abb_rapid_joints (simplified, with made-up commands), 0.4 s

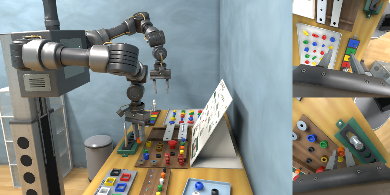R joints 87 11 -110 107 -71 -9 127, 434 -79 55, 1 0 -100, -86 52 0, 23. L joints 114 35 -125 112 -64 10 -107, 493 278 182, 0 0 -100, -100 0 0, 54. Torso joints 728. Base. Camera 687 -1191 502, -18 96 -23, 98 17 -6
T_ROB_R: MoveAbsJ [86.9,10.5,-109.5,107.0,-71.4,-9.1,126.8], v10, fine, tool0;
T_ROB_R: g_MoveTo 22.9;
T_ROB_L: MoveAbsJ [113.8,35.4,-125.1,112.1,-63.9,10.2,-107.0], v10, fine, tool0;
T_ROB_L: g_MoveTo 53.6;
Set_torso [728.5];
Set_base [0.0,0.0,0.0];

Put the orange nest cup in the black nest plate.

T_ROB_R: MoveAbsJ [89.3,6.4,-114.1,115.8,-68.1,-11.1,128.0], v150, fine, tool0;
T_ROB_R: g_MoveTo 0.3;
T_ROB_L: MoveAbsJ [113.8,35.3,-125.1,112.0,-63.9,10.4,-107.0], v10, fine, tool0;
Set_torso [727.6];
